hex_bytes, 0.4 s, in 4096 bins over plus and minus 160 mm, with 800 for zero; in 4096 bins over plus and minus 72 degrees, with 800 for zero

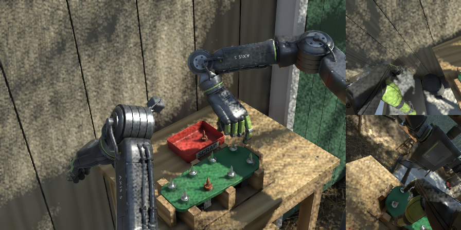R 117 786 978, 0 100 -1, 69 -1 -72, 51, tips 15 -1 125, 15 87 122, 6 43 74, -10 40 66, -22 39 60. L -182 660 688, 0 100 0, 85 0 -53, 96, tips 15 12 123, 21 -106 124, 4 -106 125, -13 -107 122, -28 -104 102. Base. Camera 918, -4 59 81, 100 6 0

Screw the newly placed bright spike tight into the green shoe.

7F58207FD7FB7F42E7B368038B272080C76F765800800800800800800800800800800800800800800800000800800800800800800800800800800800800800800800800800800
